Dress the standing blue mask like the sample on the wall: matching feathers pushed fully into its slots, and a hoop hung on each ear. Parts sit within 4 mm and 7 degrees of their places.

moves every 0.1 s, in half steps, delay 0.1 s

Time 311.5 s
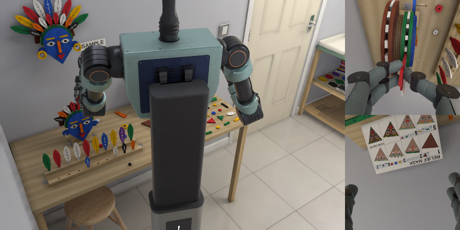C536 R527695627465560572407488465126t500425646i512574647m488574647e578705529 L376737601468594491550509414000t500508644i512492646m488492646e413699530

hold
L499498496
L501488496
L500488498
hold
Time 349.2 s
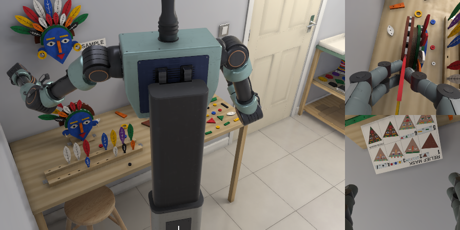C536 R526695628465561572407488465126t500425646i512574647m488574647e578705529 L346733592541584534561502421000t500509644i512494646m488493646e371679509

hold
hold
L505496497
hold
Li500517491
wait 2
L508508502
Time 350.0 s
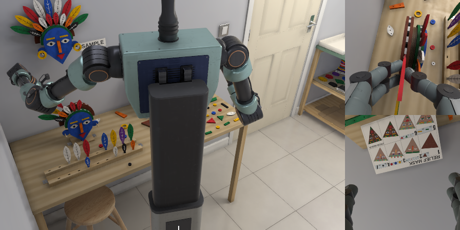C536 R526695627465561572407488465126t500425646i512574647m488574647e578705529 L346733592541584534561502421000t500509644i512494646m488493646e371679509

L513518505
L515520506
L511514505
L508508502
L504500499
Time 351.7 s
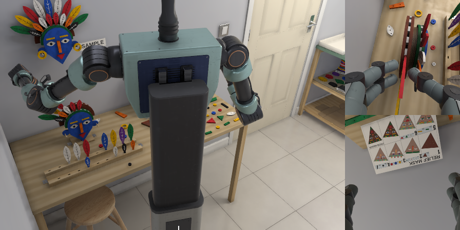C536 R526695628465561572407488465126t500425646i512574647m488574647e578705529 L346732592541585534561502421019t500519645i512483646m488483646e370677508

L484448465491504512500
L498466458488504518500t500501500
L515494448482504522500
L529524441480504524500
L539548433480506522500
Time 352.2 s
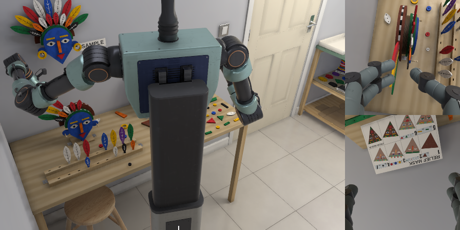C536 R526695627465561572407488465126t500425646i512574647m488574647e578705529 L344725581528593522558502419021t500520645i512481647m488481646e365674496

L545562433481506518500
L547568435484504517500
L546568437487504513500
L549570436489504512500
L546568437489502512500
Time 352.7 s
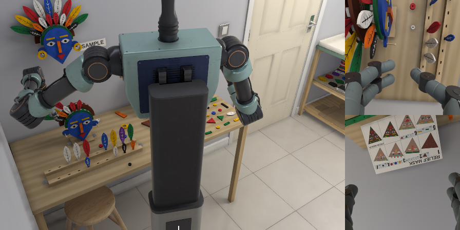C536 R526695627465561572407488465126t500425646i512574647m488574647e578705529 L355742564513599507555499416021t500520645i512481647m488481646e368677482

L546570437491502512500
L544574437493502513500
L535578449495502511500
L524586462498502510500
L513588479
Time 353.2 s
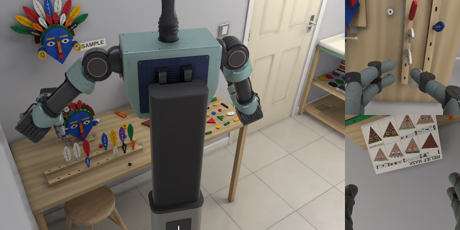C536 R526695627465561572407488465126t500425646i512574647m488574647e578705529 L365763549502600500553499415021t500520645i512481647m488481646e379687472

L506578491499500504500
L502564499
L502548499
L502524499
L500506498502500500500
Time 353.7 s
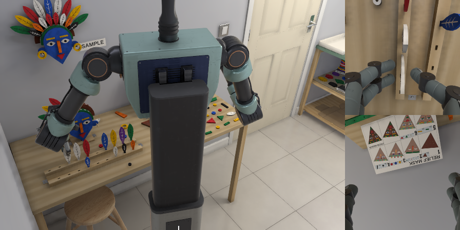C536 R526695628465561572407488465126t500425646i512574647m488574647e578705529 L367781547500600499553499415021t500520645i512481647m488481646e389696476

hold
hold
hold
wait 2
L500498500
hold
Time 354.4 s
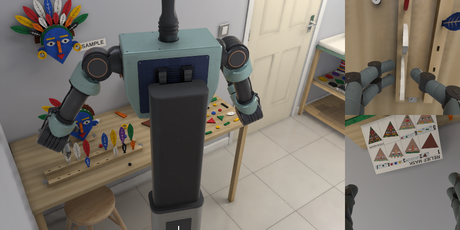C536 R526695628465561572407488465126t500425646i512574647m488574647e578705529 L366781547500600500553500415021t500520645i512481647m488481646e388696475

hold
L500498498
hold
Lt500496500i500505500m500504500
L503500497
Li500505500m500504500
Lt500496501i500505500m500504500
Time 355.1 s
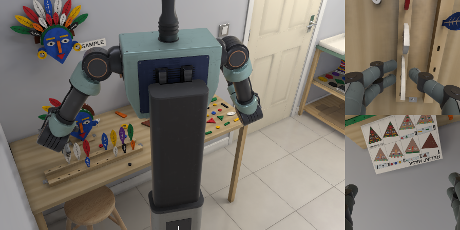C536 R526695627465561572407488465126t500425646i512574647m488574647e578705529 L366781547500600500553500415015t500517645i512485647m488484646e388696475

L500500498i500505500m500504500
Lt500496500i500505500m500504500
Lt500495500i500505500m500504500
Lt500495500i500505500m500504500
Lt500495500i500505500m500504500
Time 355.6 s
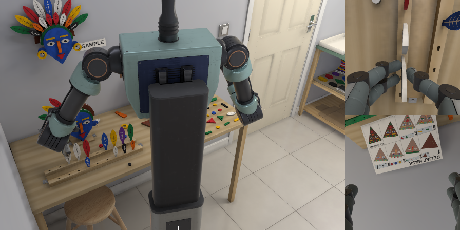C536 R526695627465561572407488465126t500425646i512574647m488574647e578705529 L366782547500600500553500415003t500511646i512492647m488490646e389696475

Lt500499500i500501500m500505500
L500486498t500495498i500504498m500503499
L500468498t500487494i500510495m500508496
L499446504t500480489i500516492m500513493
L497428512t500479488m500514492
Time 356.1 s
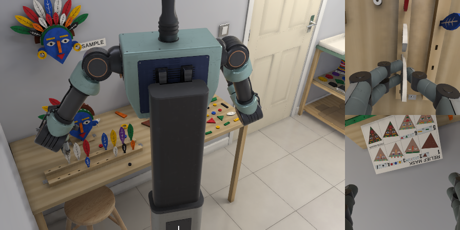C536 R526695627465561572407488465126t500425646i512574647m488574647e578705529 L366775547500600500553500415000t500509645i512494647m488492646e385693474

L496418526500500498500i500517492m500515493
L494414542501500496500
L489408553501500496500
L489408555501500494500
L491412553504500493500
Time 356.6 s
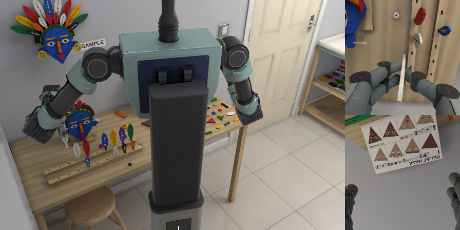C536 R526695628465561572407488465126t500425646i512574647m488574647e578705529 L364753559503600501553499415000t500508645i512494647m488492646e376686480

L489412553506500493500
L489410553506500493500
L489410553506500493500
L488410557508500492500
L488416559511500490500
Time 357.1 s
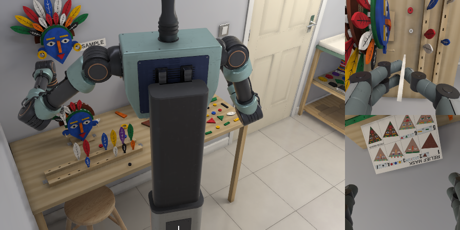C536 R526695627465561572407488465126t500425646i512574647m488574647e578705529 L361729574510599507553501415000t500508645i512494647m488492646e370681492

L486426565511500490500
L485444568513500491500
L485472572514498491500
L484508568512498493500
L489532555509498496500
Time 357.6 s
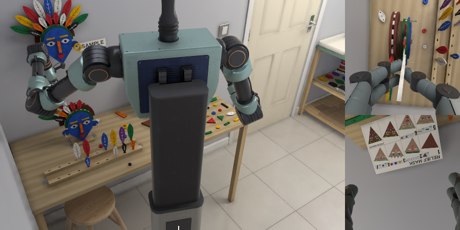C536 R526695627465561572407488465126t500425646i512574647m488574647e578705529 L356719593519597518554505416000t500508645i512494647m488492646e373681510

L493538535507498498500
L498530516
L501512502
L502500499501500502500
hold
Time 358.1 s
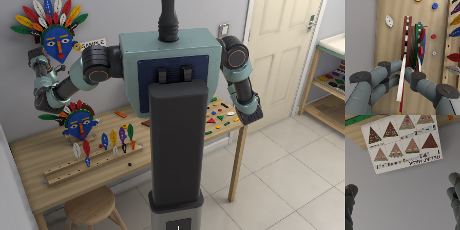C536 R526695627465561572407488465126t500425646i512574647m488574647e578705529 L355725598520596521555507417000t500508645i512494647m488492646e376683514

hold
hold
L502502499
L503504497t500481490i500518491
L503506497
L503504497
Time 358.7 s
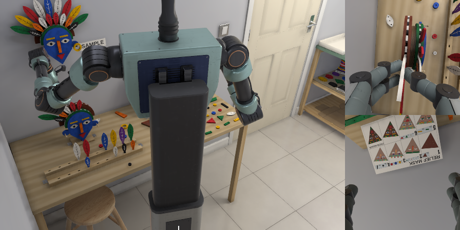C536 R526695628465561572407488465126t500425646i512574647m488574647e578705529 L355726598519596521555507417000t500508645i512494647m488492646e377684514

L502504499
L502504499
L504504499
L504506499
hold
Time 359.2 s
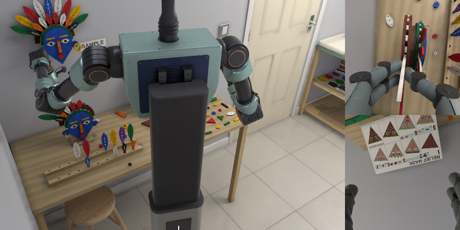C536 R526695627465561572407488465126t500425646i512574647m488574647e578705529 L356727598519596521555507417000t500508645i512494647m488492646e377684514

hold
hold
hold
L500498498
L499492496
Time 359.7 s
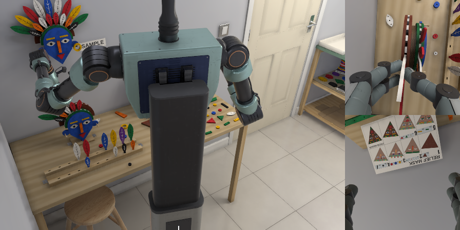C536 R526695627465561572407488465126t500425646i512574647m488574647e578705529 L356727598519596521555507417000t500508645i512494646m488492646e377684515

L501492496
hold
L503500497
L503502497
L504504499
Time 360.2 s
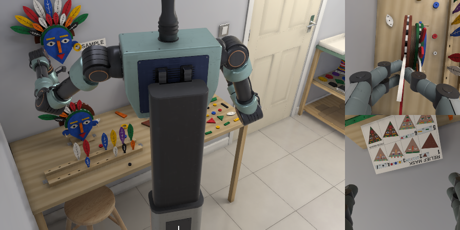C536 R526695627465561572407488465126t500425646i512574647m488574647e578705529 L356727598519596521555507417000t500508645i512494646m488492646e377684514

L504506499
hold
hold
L500498498
hold
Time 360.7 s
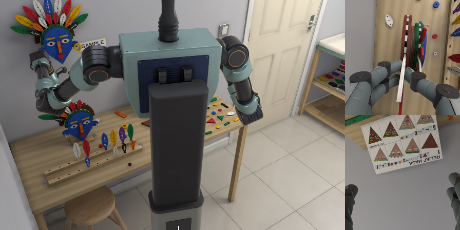C536 R526695628465561572407488465126t500425646i512574647m488574647e578705529 L356728598519596521555507417000t500508645i512494646m488492646e377684514

L502500499
L504510501
L506520501498500500500
L508522502
L508518502
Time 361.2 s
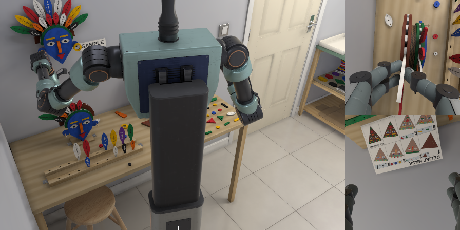C536 R526695627465561572407488465126t500425646i512574647m488574647e578705529 L357731599520596520555506416000t500508645i512494646m488492646e379685515

L504510499500502500500
hold
hold
hold
L502500499t500486493i500514493m500512494
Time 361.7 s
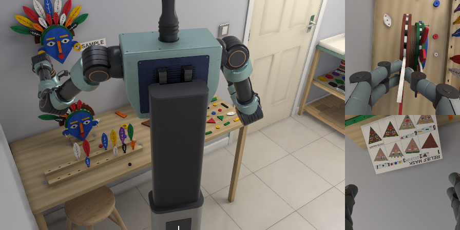C536 R526695627465561572407488465126t500425646i512574647m488574647e578705529 L357733599520596520554506416000t500508645i512494646m488492646e379686516

Lt500495498i500505498m500504498
L500498498t500501500i500499500m500499500
Lt500502500i500498500m500498500
Lt500503500i500497500m500497500
L501494496t500504500i500496500m500496500
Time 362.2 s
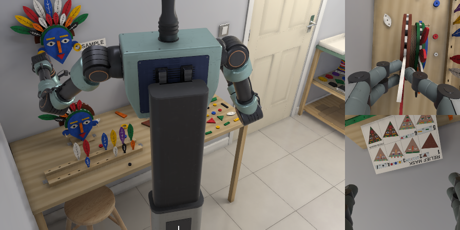C536 R526695627465561572407488465126t500425646i512574647m488574647e578705529 L357733599520596520554506416003t500511645i512491647m488490646e379686516

L498476493t500510500i500489500m500491500
L492454490t500508500
L487438487497498503500i500493500
L486434482496500507500
L486442472493500511500
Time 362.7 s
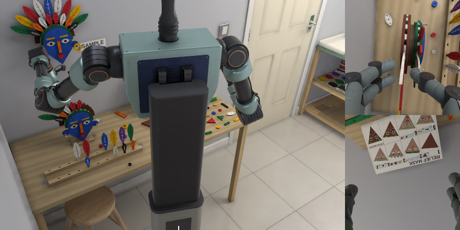C536 R526695627465561572407488465126t500425646i512574647m488574647e578705529 L354722597517597518554506416021t500520645i512481647m488481646e375682514

L491460461490500516500
L499494444487498519500
L506526432485498521500
L513552423485500521500
L514564423486500517500
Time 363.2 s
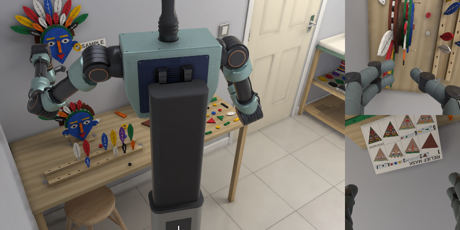C536 R526695627465561572407488465126t500425646i512574647m488574647e578705529 L354723582500600507554506416022t500520645i512481647m488481646e373683502

L515570428487500513500
L516574432489500512500
L519578430491500510500
L518576432492500508500
L518574434492502506500
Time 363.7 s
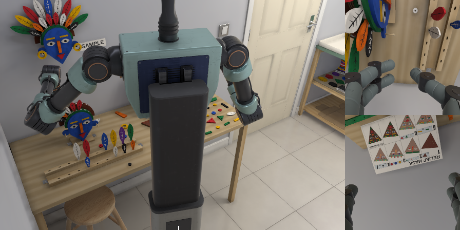C536 R526695628465561572407488465126t500425646i512574647m488574647e578705529 L358743563489599497553503415022t500520645i512481647m488481646e376687486

L517572438493502504500
L514558450495500503500
L510540465497500503500
L507520481498500501500
hold
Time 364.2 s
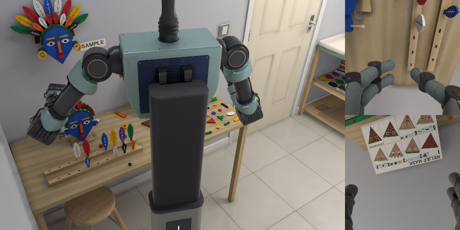C536 R526695627465561572407488465126t500425646i512574647m488574647e578705529 L361757552486599493552501415022t500520645i512481647m488481646e380690478

hold
hold
B501497500
B504489500
B509477500
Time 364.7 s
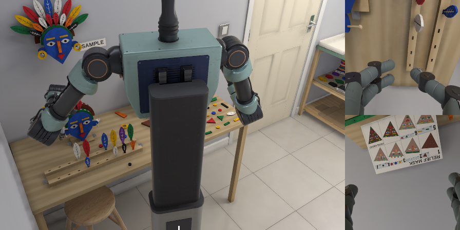C536 R527694628466561572407489465126t500425646i512574647m488574647e580705530 L361757552487599493553501415022t500520645i512481647m488481646e382690479

B514465501
B517455501
B520446501
B522442501
B524439501
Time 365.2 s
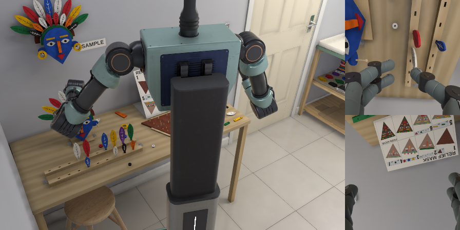C536 R550695643465561572407488465126t500425646i512574647m488574647e602705544 L384757567487599493553501415022t500520645i512481647m488481646e404691493

B523440501
B521444501
B519449501
B517456501
B513466501
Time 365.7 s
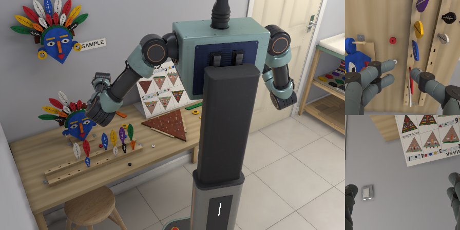C536 R575695660465561571407488464126t500425646i512574647m488574647e627705561 L410757583486599492553501415022t500520645i512481647m488481646e430690509

B509477500
hold
hold
hold
hold
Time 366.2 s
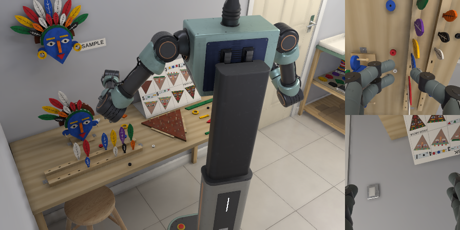C536 R579694662465560571407488464126t500425646i512574647m488574647e632705564 L414757586487599493553501415022t500520645i512481647m488481646e435690512

hold
hold
hold
hold
hold
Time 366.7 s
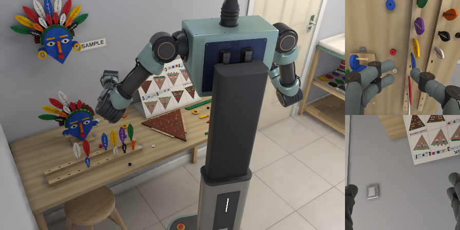C536 R580695663465561571407488464126t500425646i512574647m488574647e632705565 L415757586486599492553501415022t500520645i512481647m488481646e435690512

hold
L508506475498500501500
L522514454497500505500
L531526431494500509500
L536538418494500509500
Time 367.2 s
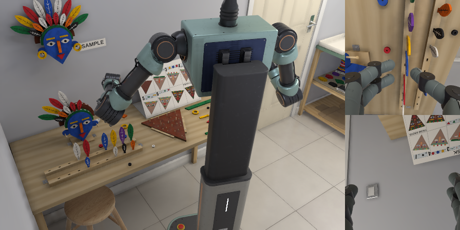C536 R579695663465561571407488464126t500425646i512574647m488574647e632705565 L418760578483598490553500415022t500520645i512481647m488481646e436689505

L532558419494500507500
L526574428497500505500
L519584449497500503500
L512586466
L506574483500500502500
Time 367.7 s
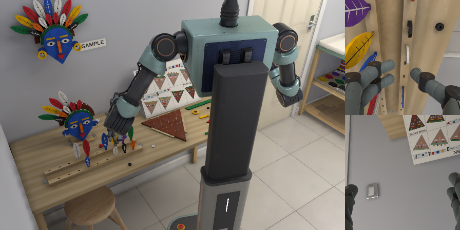C536 R579695663465561571407488464126t500425646i512574647m488574647e632705565 L424780562479597486553499415022t500520645i512481647m488481646e449695497

L504552493
L502526499
hold
hold
hold
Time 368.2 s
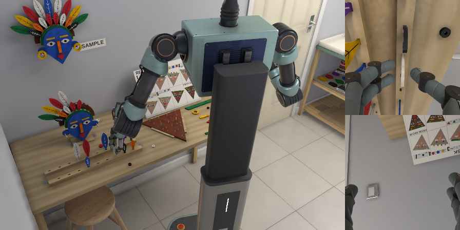C536 R579695663465561571407488464126t500425646i512574647m488574647e632705565 L424787561478597486553500415022t500520645i512481647m488481646e453698498

L500500498t500496500i500504500m500503500
L502502500i500505500m500504500
Lt500496500i500505500
Lt500496500i500505500m500504500
Lt500496500i500505500m500504500
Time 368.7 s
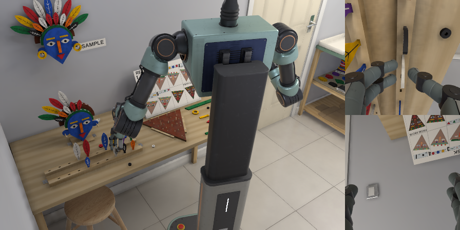C536 R579695663465561571407488464126t500425646i512574647m488574647e632705565 L424788561478597486553500415013t500515645i512486647m488485646e454698499

Lt500496500i500505500m500504500
Lt500496500i500506500m500504500
L500494498t500496500i500506499m500504500
L500478498t500496500i500505499m500504500
L500456500500500502500t500500501i500501500m500504500
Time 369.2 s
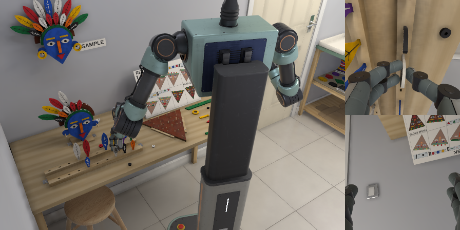C536 R579695663465561571407488464126t500425646i512574647m488574647e632705565 L424786561478597486553500415002t500510646i512493647m488490647e453698498

L494436509499500504500t500497499i500503499m500502499
L487424521497502505500t500489495i500509496m500507497
L483418537494502507500t500481490i500515493m500512494
L479416553493500511500t500480489i500516492m500514493
L475418560492500515500t500480489i500517492m500515493
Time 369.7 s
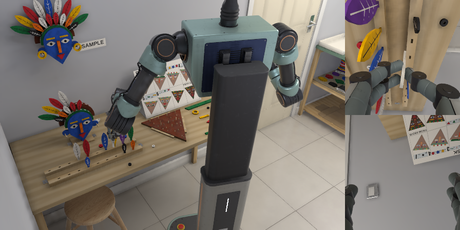C536 R579695663465561571407488464126t500425646i512574647m488574647e632705565 L421769567474595484552500415000t500508645i512494646m488491646e446694499

L470422565492502517500
L457434566491502518500t500481490
L445444567493502519500
L439452565493502519500
L435456564493502519500
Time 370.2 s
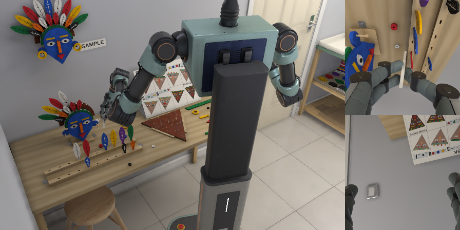C536 R579695663465561571407488464126t500425646i512574647m488574647e632705565 L407750587458588478551503414000t500508645i512494646m488492646e446699521

L430456567493502521500
L433458564493502521500
L436460561495502519500
L439466555496502517500
L454478538497502514500
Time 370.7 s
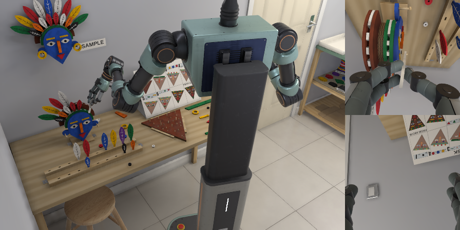C536 R579695663465561571407488464126t500425646i512574647m488574647e632705565 L389739604444578473549506413000t500508645i512494647m488492646e446698544

L473492518498502508500
L488498505499502504500
hold
hold
hold
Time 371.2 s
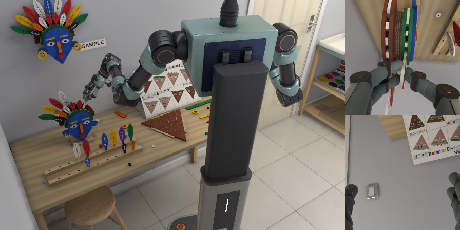C536 R579695663465561571407488464126t500425646i512574647m488574647e632705564 L385738606441576473548506413000t500508645i512494647m488492646e447697547

hold
L500498498506492501500
L500500498510484502500
L499500498
L499504496502496500500
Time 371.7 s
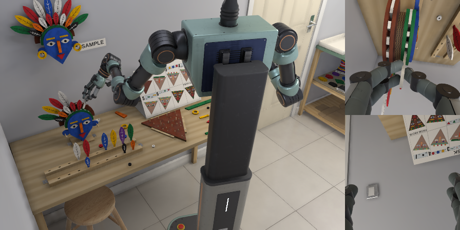C536 R579695663465561571407488464126t500425646i512574647m488574647e632705564 L385739607442576472554510416000t500508645i512494647m488492646e446697548

L497504495
L499504496
L499502496
L499504496i500518491
L499504498
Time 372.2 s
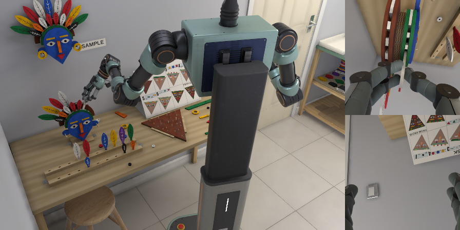C536 R579695663465561571407488464126t500425646i512574647m488574647e632705564 L384740606442576472554510417000t500508645i512494646m488492646e446697548

L499504498
L499502498
hold
hold
hold
L498510493
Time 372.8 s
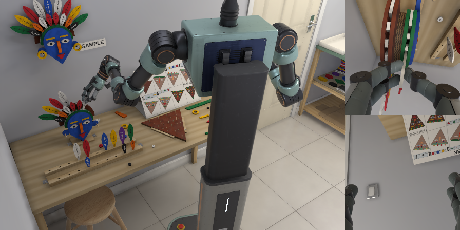C536 R579695663465561571407488464126t500425646i512574647m488574647e632705564 L384741606442576472554510417000t500508645i512494646m488492646e446697548

L494520490
L492522490
L493516494
L497508495
hold
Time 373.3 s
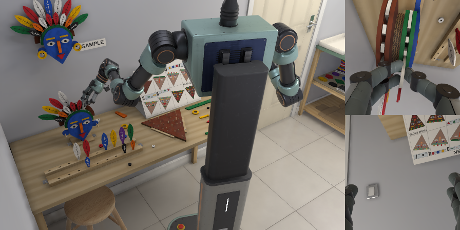C536 R579695663465561571407488464126t500425646i512574647m488574647e632705564 L382746605442576472554510417000t500508645i512494646m488492646e446697548

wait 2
Lt500486493i500514494m500511496
L499500498t500495498i500505498m500504499
Lt500501500i500499500m500499500
L500498498t500502500i500498500m500498500
Lt500503500i500497500m500497500
